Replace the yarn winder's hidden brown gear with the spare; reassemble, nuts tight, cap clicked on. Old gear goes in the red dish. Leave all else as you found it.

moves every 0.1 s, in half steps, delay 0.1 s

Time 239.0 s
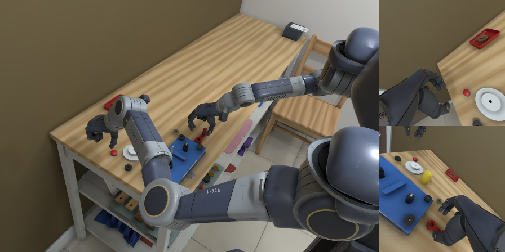C542 R539693455500600500410500543048t515515624i524578625m506578626r490540566l479539560e639629462 L457683417500600500585500447039t515480624i524427625m506426625r490460566l478461559e508632330

R503532497500502500500t500502500i500499500m500499499r501500500l501500500
R503538497i500499500m500500501
R504538498500502500500r500500501
R502534499501504502500
R503526497e496512491
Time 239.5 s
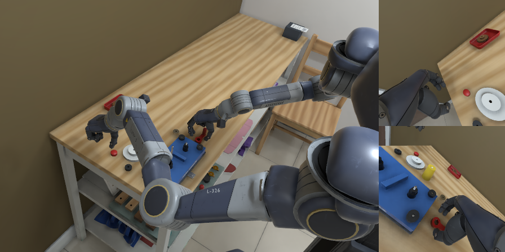C542 R539702455500600500410500544044t515518624i524576625m506576626r490540566l479539560e639634458 L457683417500600500585500447039t515480624i524427625m506426625r490460566l478461559e508632330

R503512497
R502502499
hold
Rm500501499
Rt500505500i500496500m500494499
Rm500495500
Ri500496500
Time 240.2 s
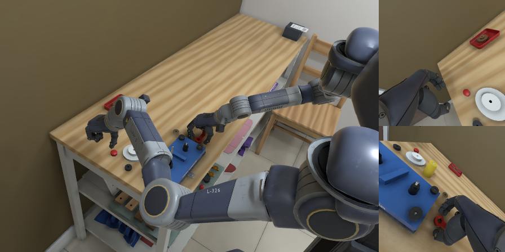C542 R540705455500600500411500545039t515520624i524574625m506573625r490540566l479539560e639634458 L457683417500600500585500447039t515480624i524427625m506426625r490460566l478461559e508632330

Rt500503500i500496500m500496500
Rt500503500i500496500m500495500
Ri500496500m500495500
Rt500503500i500496500m500495500
Rt500503500i500496500m500495500
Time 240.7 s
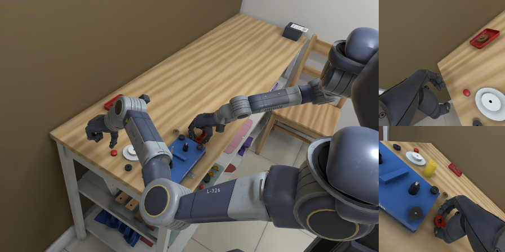C542 R540705455500600500411500545028t515524624i524568625m506566625r490540566l479539560e639634458 L457683417500600500585500447039t515480624i524427625m506426625r490460566l478461559e508632330

Rt500503500i500496500m500495500
Rt500503500i500496500m500495500
Rt500499500i500496500m500500499
Ri500498500
Rt500507499m500496499r500500499l500500499
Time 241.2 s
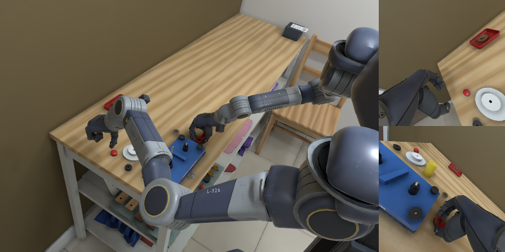C542 R539705455500600500411500545022t515525624i524563625m506562625r490540566l479539560e639634458 L457683417500600500585500447039t515480624i524427625m506426625r490460566l478461559e508632330

Rt501516496i499496498m500492498r500500497l500500498
R501492497t501514497m500493498l500500497
R498470494t501514496i499494498m500493497r500500497
R495448487i499493498r500500497l501500497
R484430472t501515496m500492497r500500497
